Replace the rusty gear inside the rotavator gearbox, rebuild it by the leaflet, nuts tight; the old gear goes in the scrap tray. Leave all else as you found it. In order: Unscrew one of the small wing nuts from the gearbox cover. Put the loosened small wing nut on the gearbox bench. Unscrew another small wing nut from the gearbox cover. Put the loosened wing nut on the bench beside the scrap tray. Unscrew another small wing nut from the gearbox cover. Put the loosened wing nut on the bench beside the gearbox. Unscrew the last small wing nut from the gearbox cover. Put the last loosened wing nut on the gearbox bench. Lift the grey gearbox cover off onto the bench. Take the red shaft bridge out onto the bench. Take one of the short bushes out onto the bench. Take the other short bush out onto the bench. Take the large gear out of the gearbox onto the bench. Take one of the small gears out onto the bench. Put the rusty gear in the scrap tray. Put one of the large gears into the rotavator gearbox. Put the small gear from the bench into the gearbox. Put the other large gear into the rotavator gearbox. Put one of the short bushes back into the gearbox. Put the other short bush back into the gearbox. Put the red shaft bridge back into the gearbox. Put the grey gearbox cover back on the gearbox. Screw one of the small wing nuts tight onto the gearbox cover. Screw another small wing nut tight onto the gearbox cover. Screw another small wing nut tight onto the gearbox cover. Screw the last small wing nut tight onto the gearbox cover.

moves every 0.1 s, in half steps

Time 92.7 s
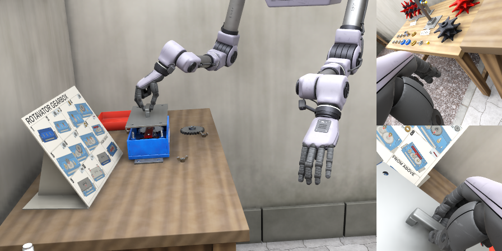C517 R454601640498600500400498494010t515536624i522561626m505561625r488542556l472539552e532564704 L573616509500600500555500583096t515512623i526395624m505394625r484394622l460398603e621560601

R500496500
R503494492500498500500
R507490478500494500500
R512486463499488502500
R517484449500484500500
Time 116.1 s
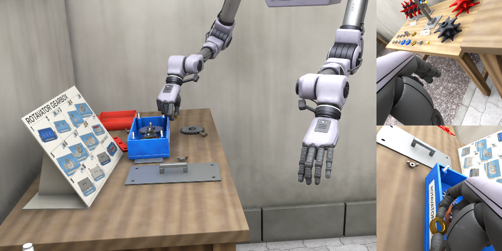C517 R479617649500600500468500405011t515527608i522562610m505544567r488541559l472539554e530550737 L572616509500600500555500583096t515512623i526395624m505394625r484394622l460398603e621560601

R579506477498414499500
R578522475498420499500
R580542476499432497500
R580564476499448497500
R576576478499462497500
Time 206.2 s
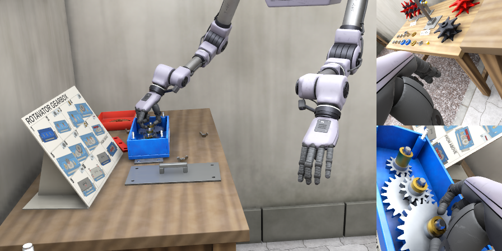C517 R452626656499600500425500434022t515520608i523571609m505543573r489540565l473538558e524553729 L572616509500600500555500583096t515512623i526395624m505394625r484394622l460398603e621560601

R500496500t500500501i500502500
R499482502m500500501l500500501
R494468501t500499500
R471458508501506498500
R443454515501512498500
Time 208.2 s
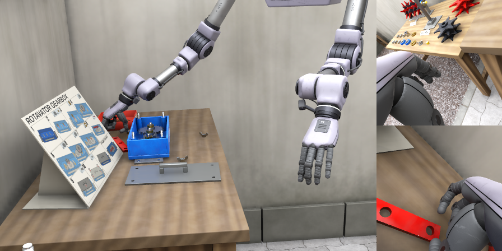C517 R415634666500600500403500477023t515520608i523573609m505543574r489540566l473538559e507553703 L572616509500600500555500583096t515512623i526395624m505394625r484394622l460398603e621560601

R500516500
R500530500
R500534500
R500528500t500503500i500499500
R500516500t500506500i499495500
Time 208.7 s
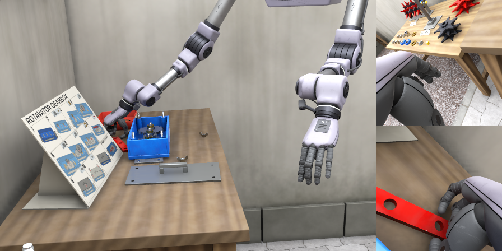C517 R415641666500600500403500477022t515521608i523572609m505543574r489540566l473538559e506554696 L572616509500600500555500583096t515512623i526395624m505394625r484394622l460398603e621560601

hold
R503504502500502500500i499496500
Rt500497500i499496500
Ri499496500
Ri499496501
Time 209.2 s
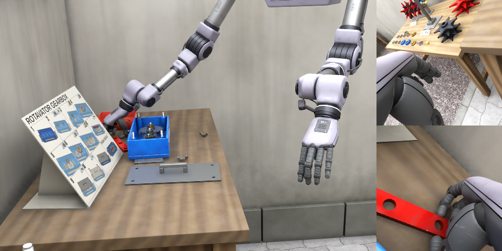C517 R415641666500600500403500477017t515522608i523565609m505543574r489540566l473538559e506554696 L572616509500600500555500583096t515512623i526395624m505394625r484394622l460398603e621560601

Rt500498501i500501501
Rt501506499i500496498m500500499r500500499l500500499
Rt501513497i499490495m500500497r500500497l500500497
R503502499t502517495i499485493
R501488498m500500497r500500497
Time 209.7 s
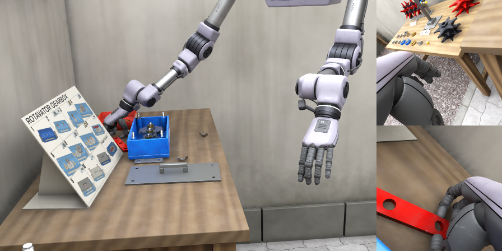C517 R415641666500600500403500477013t515525607i522563608m505543572r489541563l473538557e506554696 L572616509500600500555500583096t515512623i526395624m505394625r484394622l460398603e621560601

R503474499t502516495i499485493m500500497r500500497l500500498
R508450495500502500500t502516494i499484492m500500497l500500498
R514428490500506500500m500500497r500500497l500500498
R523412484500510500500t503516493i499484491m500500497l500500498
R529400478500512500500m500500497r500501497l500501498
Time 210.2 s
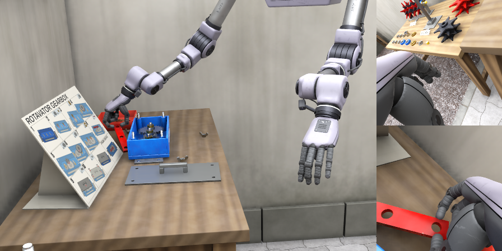C517 R419624663499600500401500483012t515526609i522563610m505544567r488541559l473538554e509553709 L572616509500600500555500583096t515512623i526395624m505394625r484394622l460398603e621560601

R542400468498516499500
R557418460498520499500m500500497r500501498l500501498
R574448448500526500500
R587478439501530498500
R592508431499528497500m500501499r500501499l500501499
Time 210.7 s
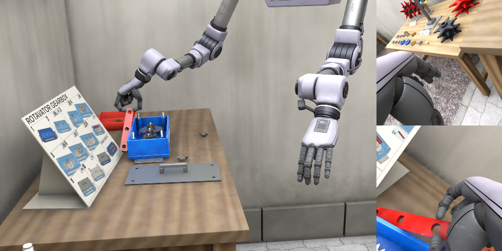C517 R436608651499600500400499505013t516525610i522562608m505544563r488542556l473539552e517557712 L572616510500600500555500583096t515512623i526395624m505394625r484394622l460398603e621560601

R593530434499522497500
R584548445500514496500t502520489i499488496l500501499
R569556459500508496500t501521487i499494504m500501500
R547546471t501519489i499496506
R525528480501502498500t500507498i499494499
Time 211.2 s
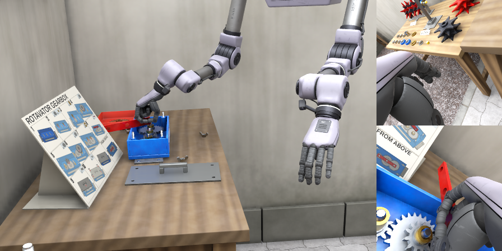C517 R453618640500600500401500515000t517540604i521551604m505545563r488543556l472540551e534565696 L573616509500600500555500583096t515512623i526395624m505394625r484394622l460398603e621560601

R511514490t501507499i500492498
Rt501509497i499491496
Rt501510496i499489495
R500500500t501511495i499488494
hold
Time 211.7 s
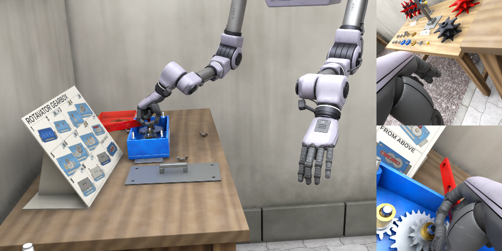C517 R454619639500600500401500515000t515540606i521549607m505545563r488543556l472540551e535566694 L572616509500600500555500583096t515512623i526395624m505394625r484394622l460398603e621560601

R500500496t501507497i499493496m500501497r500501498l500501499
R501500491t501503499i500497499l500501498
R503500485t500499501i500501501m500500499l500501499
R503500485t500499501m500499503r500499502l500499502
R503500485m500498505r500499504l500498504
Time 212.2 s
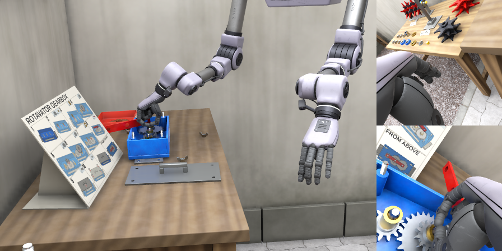C517 R454619636500600500401500515000t515538608i521550609m505545562r488543555l472540550e536566692 L572616509500600500555500583096t515512623i526395624m505394625r484394622l460398603e621560601

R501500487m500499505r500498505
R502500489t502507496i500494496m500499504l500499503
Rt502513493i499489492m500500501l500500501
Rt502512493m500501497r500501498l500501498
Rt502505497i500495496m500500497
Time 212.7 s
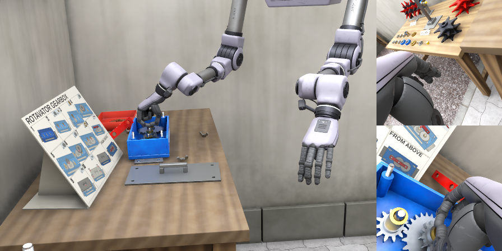C517 R455619634500600500401500515000t514541606i521548608m505545564r488542558l472540552e536566689 L572616509500600500555500583096t515512623i526395624m505394625r484394622l460398603e621560601

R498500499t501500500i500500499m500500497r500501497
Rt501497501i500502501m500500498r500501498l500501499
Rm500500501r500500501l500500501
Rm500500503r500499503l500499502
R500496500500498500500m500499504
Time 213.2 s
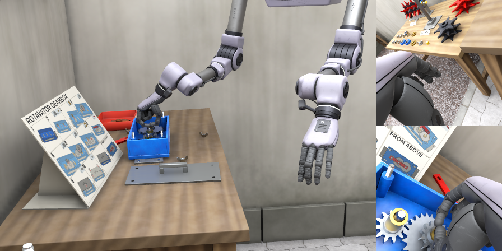C517 R455619634500600500401500515000t515538607i521550609m505544565r488542558l472540553e536566689 L572616509500600500555500583096t515512623i526395624m505394625r484394622l460398603e621560601

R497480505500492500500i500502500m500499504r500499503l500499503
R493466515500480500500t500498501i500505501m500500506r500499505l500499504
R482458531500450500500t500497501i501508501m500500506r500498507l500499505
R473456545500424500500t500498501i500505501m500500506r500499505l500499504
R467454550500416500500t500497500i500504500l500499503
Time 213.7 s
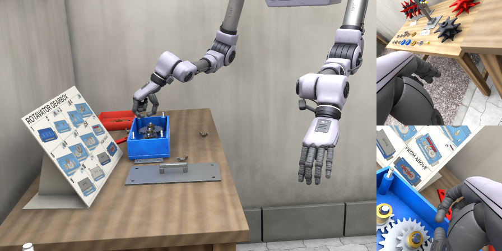C517 R451611640500600501402500481000t515536608i522557610m505544572r489540565l473538558e530563706 L573616509500600500555500583096t515512623i526395624m505394625r484394622l460398603e621560601

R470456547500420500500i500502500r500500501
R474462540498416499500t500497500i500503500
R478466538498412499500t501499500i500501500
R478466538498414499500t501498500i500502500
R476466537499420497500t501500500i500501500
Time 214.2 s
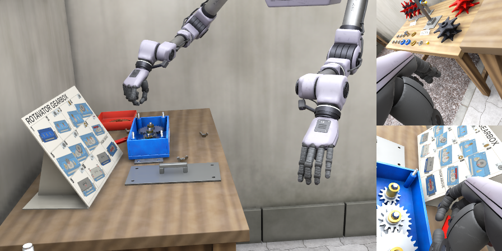C517 R444600652499600501449500414004t516533608i522560610m505543574r489540566l473537560e505536736 L572616510500600500555500583096t515512623i526395624m505394625r484394622l460398603e621560601

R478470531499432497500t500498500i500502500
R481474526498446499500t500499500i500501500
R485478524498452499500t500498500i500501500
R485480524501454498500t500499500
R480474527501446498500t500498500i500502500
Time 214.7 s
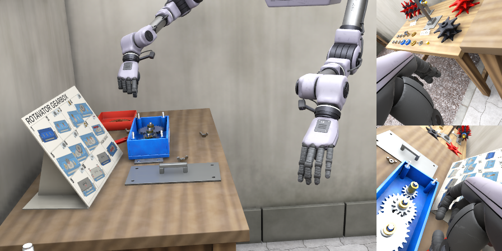C517 R439594659499600501497501400007t516531608i522562610m505543574r489540566l473537560e488512738 L572616509500600500555500583096t515512623i526395624m505394625r484394622l460398603e621560601

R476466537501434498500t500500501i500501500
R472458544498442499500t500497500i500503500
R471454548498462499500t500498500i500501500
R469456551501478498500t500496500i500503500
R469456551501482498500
